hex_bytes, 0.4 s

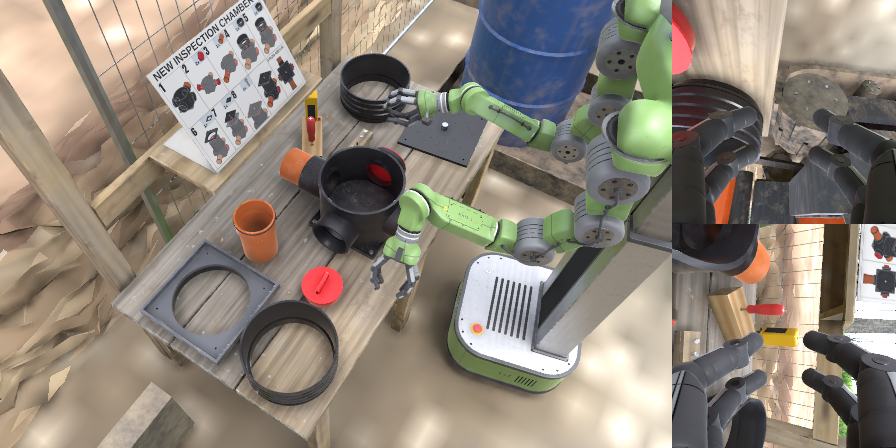R 170 1183 1210, -93 34 16, -32 -94 11, 32, tips 18 -24 147, 18 24 147, -18 24 147, -18 -23 146. L 147 1277 647, -23 84 -50, 90 0 -43, 46, tips 18 31 146, 18 -31 146, -18 -31 146, -18 31 146. Base. Camera 1474, 0 83 55, 100 0 0

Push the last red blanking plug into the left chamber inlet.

81C80480181D800803BEA8008008008008008008008008008008008007F37FF817800800800A3E8008008008008008008008008008008008008CDBB3671
